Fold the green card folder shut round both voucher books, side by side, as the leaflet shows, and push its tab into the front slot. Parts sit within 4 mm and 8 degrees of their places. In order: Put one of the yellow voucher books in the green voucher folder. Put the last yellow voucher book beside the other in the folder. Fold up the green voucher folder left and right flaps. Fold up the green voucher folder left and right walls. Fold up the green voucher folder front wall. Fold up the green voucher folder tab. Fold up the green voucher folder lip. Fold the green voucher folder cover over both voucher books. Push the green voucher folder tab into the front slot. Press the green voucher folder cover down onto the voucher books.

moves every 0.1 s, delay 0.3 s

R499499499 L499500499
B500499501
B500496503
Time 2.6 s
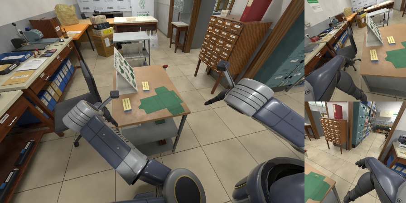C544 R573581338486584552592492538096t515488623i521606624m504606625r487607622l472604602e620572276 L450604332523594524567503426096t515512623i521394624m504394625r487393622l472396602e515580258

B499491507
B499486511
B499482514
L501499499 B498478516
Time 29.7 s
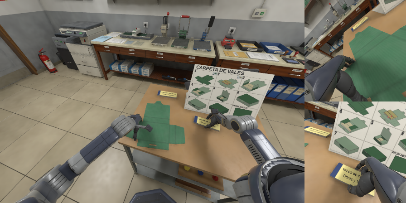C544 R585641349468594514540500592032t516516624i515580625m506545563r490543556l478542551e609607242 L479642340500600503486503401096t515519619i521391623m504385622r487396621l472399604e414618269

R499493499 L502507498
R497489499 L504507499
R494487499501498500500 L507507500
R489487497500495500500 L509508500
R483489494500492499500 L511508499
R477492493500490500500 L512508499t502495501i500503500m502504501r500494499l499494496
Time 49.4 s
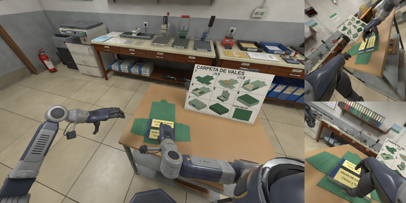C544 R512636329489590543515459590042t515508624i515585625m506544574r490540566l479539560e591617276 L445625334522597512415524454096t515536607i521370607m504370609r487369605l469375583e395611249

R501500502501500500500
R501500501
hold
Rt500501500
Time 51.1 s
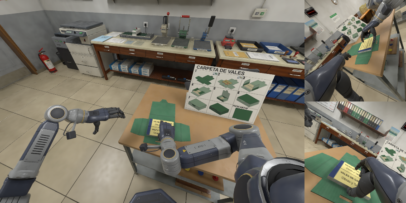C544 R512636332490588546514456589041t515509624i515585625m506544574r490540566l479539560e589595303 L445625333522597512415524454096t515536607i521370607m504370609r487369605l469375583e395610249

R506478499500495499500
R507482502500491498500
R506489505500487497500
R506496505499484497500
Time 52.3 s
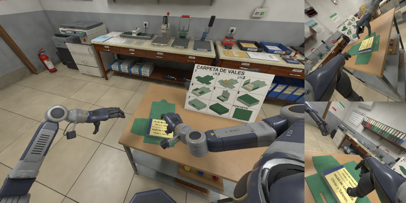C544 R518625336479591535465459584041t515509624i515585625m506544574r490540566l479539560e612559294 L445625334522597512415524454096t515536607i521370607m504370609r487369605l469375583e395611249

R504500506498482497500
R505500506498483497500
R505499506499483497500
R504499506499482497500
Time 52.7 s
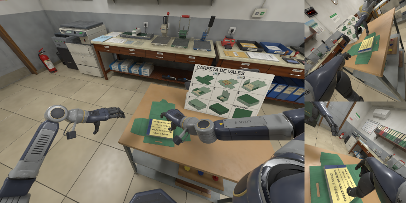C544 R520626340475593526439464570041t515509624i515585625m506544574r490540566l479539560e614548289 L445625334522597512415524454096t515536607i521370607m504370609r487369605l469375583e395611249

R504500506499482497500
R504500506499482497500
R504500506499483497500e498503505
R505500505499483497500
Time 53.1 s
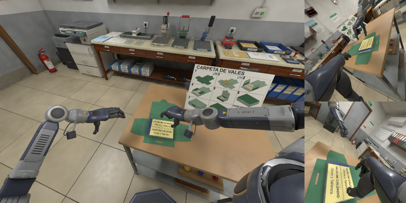C544 R522626342474595518422468554041t515509624i515585625m506544574r490540566l479539560e613543289 L445625334522597512415524454096t515536607i521370607m504370609r487369605l469375583e395611249

R505500505498484497500
R503499505498486497500
R502499503499490498500
R501499501500494499500
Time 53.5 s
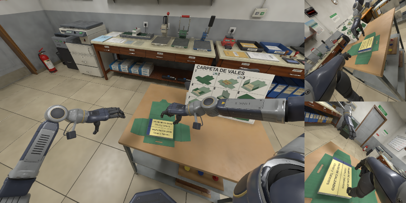C544 R525626345475597509408474530041t515509624i515585625m506544574r490540566l479539560e612544291 L445625334521597512415524454096t515536607i521370607m504370609r487369605l469375583e395610249

R501499500500497500500
R500500499500499500500
hold
hold
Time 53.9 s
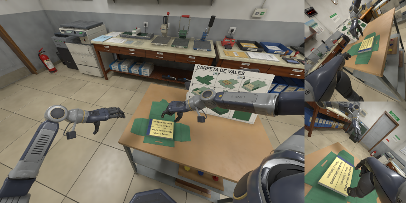C544 R525626346476597505405476520041t515509624i515585625m506544574r490540566l479539560e610545294 L445625333522597512415524454096t515536607i521370607m504370609r487369605l469375583e395611249

hold
R500499499
Re502506499
Re505513497
Re506516496
Re504513497
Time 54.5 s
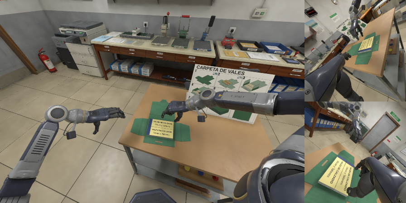C544 R525626346476597505405476520041t515509624i515585625m506544574r490540566l479539560e611546293 L445625333522597512415524454096t515536607i521370607m504370609r487369605l469375583e395611249

hold
hold
hold
hold
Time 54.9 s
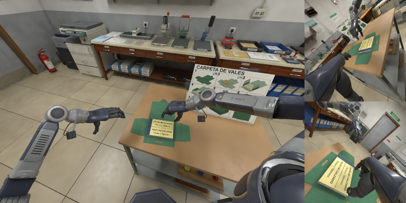C544 R525626346476597505405476520041t515509624i515585625m506544574r490540566l479539560e612550292 L445625333522597512415524454096t515536607i521370607m504370609r487369605l469375583e394610249

B500501495
B501503481
B502507463
B503510449
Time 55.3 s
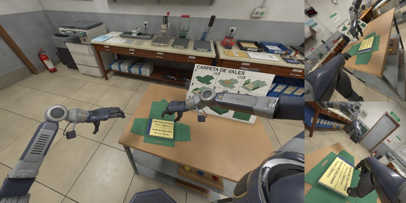C544 R525626346476597505405476520041t515509624i515585625m506544574r490540566l479539560e612550292 L445625333522597512415524454096t515536607i521370607m504370609r487369605l469375583e394610249

B504511441
B504511438
B503510442
B503508452
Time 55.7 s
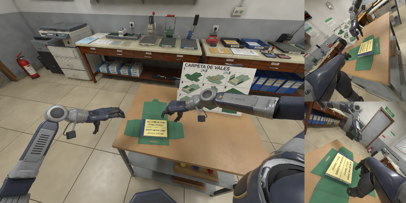C544 R525626346476597505405476520041t515509624i515585625m506544574r490540566l479539560e613550292 L445625334522597512415525454096t515536607i521370607m504370609r487369605l469375583e395610249

B502506467
B501503484
hold
hold
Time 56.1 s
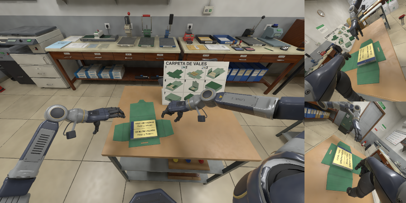C544 R525626346476597505405476520041t515509624i515585625m506544574r490540566l479539560e612550292 L445625333521597511415524454096t515536607i521370607m504370609r487369605l469375583e394610249

hold
hold
Lt500499501i499502502m500504501r500501500
Lt501493507i498509509m500531507r500515507l501504505
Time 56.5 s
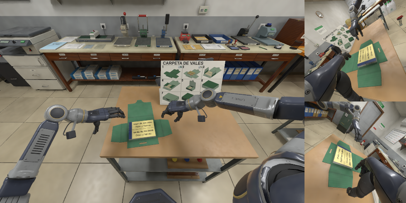C544 R525626346476597505405476520041t515509624i515585625m506544574r490540566l479539560e612550292 L445625333521597512415524454096t515536607i521370607m504370609r487369605l469375583e394610249

Lt501485512i496517513m501567495r500559506l503533521
Lt501481513i496519513m502573473r501583478l507571512
Lt500483509i497516508m502550460r502566459l508577478
Lt500490505r502529459l506548458
Lm501506490
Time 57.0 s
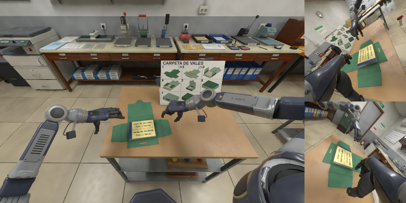C544 R525626346476597505405476520041t515509624i515585625m506544574r490540566l479539560e612550292 L445625333522597512415524454096t516522618i517385620m504436603r488431608l472414605e394610249

Lm500501497l500501487
Lr500500498l501500498
Lr500500498l501500498
Rt500499500i500501500 Lr500500499
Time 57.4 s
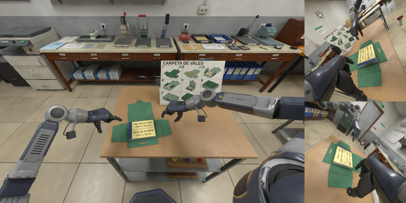C544 R525626346476597505405476520041t515509624i515585625m506544574r490540566l479539560e612550292 L445625333522597512415524454072t515513623i516395623m506457575r490460567l478461562e394610249

Rt500494501i500507501
Rt500487500i500514500 Ll500500499
Rt500483499i500517498
Rt500486498i500512498
Ll500500499
hold
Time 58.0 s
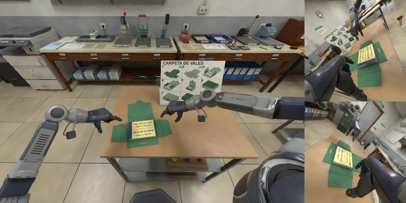C544 R525626346476597505405476520056t515499625i515597626m506544574r490540566l479539560e612550292 L445625333522597512415524454072t516512623i516395623m506456575r490460566l479461561e394610249

hold
hold
hold
hold
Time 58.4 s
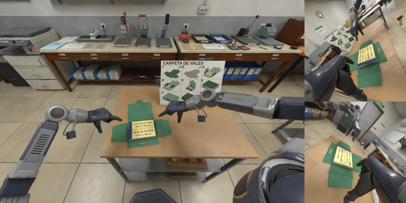C544 R525626346476597505405476520071t515488623i515604624m506544574r490540566l479539560e612550292 L445625333522597512415524454072t516512623i516395623m506456575r490460566l478461560e394610249

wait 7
R500506499500498499500t500508501i500492501 L500506500499502501500t499492502i499516502
R499513499500496497500t500511501i500488501 L501514500499504503500t499488501i499519496
R498521499499493495500t500513500i500490500 L503523501498507505500t500488501i500516493
R498527498499491494500t500511496i500495498 L503529502498508506500t500491498i501513483
R497526498499492494500t500511490i500492488 L503528501498508506500t500491493i500504492
R497522498500494494500t501512484i501488482 L504523499498507505500t500488486i500503493
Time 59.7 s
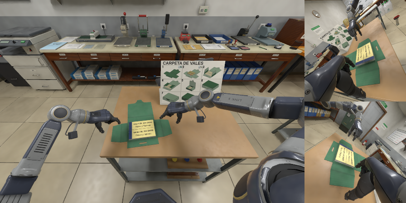C544 R525633346481598503403481512051t515501624i515590626m506544574r490540566l479539560e610552296 L446633334517598508410519460049t515500625i515416618m506456575r490460566l478461560e395610251

R497515498500496496500t501511490i501491491 L504515498499505504500t501489487i500499500
R498509498500497497500t500512497i501489496m500500498r500500498l500501498 L503509498499502503500t501489498i502509495m500500498r500500499l501499499
R499503498t499501499i499500500m500499500r500500501l501500500 Lt499503503i500502498m501500500r500500499l501500500e498496503
Rt500506497i501494496m500500498r500500499l500500499 L500500499t500500495r500499500
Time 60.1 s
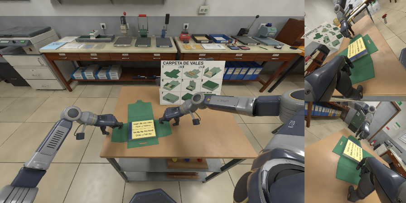C544 R524642345488599500401488504031t516515610i516578611m506544574r490540566l479539560e605555301 L447642334511599504406512468033t516487612i515421610m506456575r490460566l478461560e397610254

Rt501512495i502488494m500500497r500500497l500500497 Lt500502492m500500501r500500501
Rt500496498i500503497m500500501r500500501l500500501
Rt500492499r500500502 Lt500500498i500499500
Rl500500502
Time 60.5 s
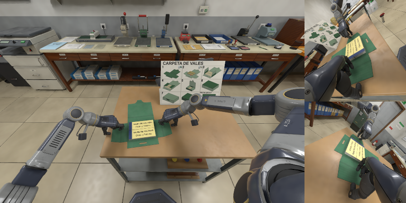C544 R524643345489599500401489503017t516524608i517569608m506544572r490540564l479539558e604555303 L447643334510599503406510468030t516484608i516423608m506456574r490460566l479461560e396610255

L500499499500501500500
R500501499i500501500 L501501500
R499503499 L501503500
R498504499 L501503499
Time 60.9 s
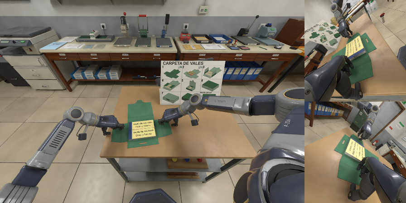C544 R524643345489599500401489503029t516517607i516577607m506543574r490540566l478539559e604555302 L447643334510599503406510469030t516484607i516422608m506456574r490460566l479461560e396610255

R499503499 L501503499
R499502499 L500503499
L500501499
R500500500
